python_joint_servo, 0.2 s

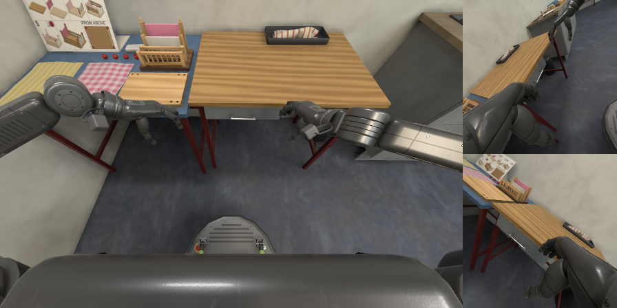R joints 83 71 -89 132 36 -47 68, 460 -192 873, 21 20 -96, 93 25 26, 80, tips 15 -1 124, 21 94 125, 4 94 125, -12 94 122, -28 95 107. L joints 73 73 -68 120 98 -52 -7, 418 208 888, -8 -18 -98, -64 76 -9, 80, tips 15 1 124, 21 -94 125, 4 -94 125, -13 -94 122, -27 -95 106. Torso joints 218. Base. Head 0 54. Camera 119 0 1286, 49 0 -87, 0 -100 0
right.servo_j([1.457, 1.240, -1.558, 2.309, 0.633, -0.828, 1.180])
right.gripper.move(0.080)
right.move_thumb(0.015, -0.001, 0.124)
right.move_index(0.021, 0.094, 0.125)
right.move_middle(0.004, 0.094, 0.125)
right.move_ring(-0.012, 0.094, 0.122)
right.move_little(-0.028, 0.095, 0.107)
left.servo_j([1.271, 1.278, -1.179, 2.090, 1.716, -0.909, -0.116])
left.gripper.move(0.080)
left.move_thumb(0.015, 0.001, 0.124)
left.move_index(0.021, -0.094, 0.125)
left.move_middle(0.004, -0.094, 0.125)
left.move_ring(-0.013, -0.094, 0.122)
left.move_little(-0.027, -0.095, 0.106)
torso.move(0.218)
base.move(0.000, 0.000, 0.000)
head.move(0.000, 0.949)

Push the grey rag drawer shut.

finish()
